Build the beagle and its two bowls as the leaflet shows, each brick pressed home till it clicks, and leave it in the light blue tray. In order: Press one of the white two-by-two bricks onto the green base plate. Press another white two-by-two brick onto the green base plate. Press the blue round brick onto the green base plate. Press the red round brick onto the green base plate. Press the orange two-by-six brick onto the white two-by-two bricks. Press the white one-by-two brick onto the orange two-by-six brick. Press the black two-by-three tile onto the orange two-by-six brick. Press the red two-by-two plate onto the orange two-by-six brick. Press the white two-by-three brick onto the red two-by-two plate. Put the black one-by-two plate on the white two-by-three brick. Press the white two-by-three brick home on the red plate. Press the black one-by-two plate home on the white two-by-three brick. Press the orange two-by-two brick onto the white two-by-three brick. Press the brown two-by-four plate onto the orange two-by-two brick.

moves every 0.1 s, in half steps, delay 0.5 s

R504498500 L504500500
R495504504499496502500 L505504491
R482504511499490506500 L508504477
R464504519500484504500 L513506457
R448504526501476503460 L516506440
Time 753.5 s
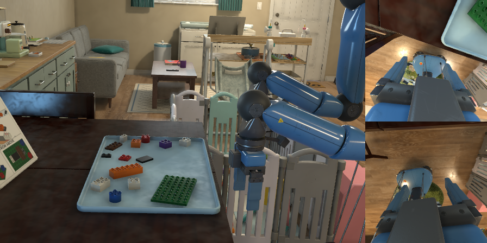C517 R563620594500600500482500598094e645588602 L544620493500600500482500598094e627582495

R436502532500470500460 L517508438
R429502536501466498465 L516508447
R427502539502466497500 L513506461
R429502540501466498500 L509504475
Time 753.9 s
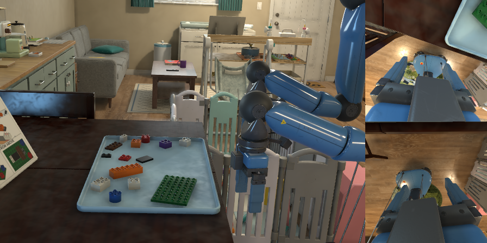C517 R559620596498600500475500597094e642588601 L545621488500600500482500598094e628582493

R430502538500466500500 L507504488
R428502537502464501500
R426502536502464501500
R428502537500466500500
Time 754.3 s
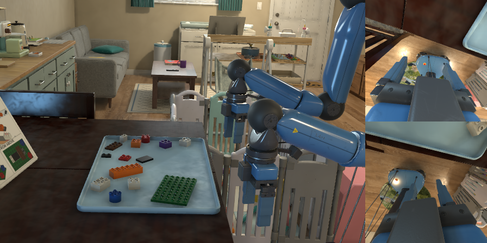C517 R543620603500600500452500588045e626586602 L547622476500600500482500598094e630582490

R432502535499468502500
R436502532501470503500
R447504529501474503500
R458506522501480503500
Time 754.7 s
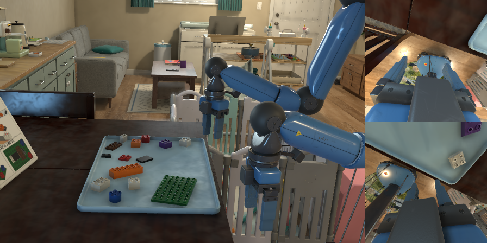C517 R524621612501600500428501569045e609582605 L548622475500600500482500598094e631583490

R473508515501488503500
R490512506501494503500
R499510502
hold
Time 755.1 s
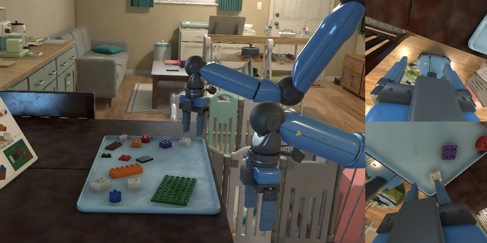C517 R510622619500600499415501552045e596575608 L548622475500600500482500598094e631583490

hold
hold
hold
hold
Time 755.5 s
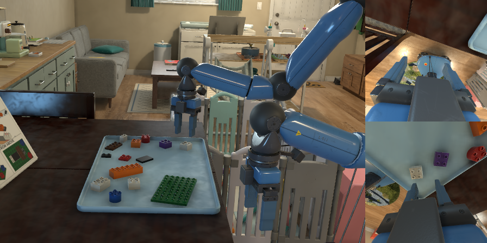C517 R507624620500600500412501548045e593573609 L548622475500600500482500598094e631583490

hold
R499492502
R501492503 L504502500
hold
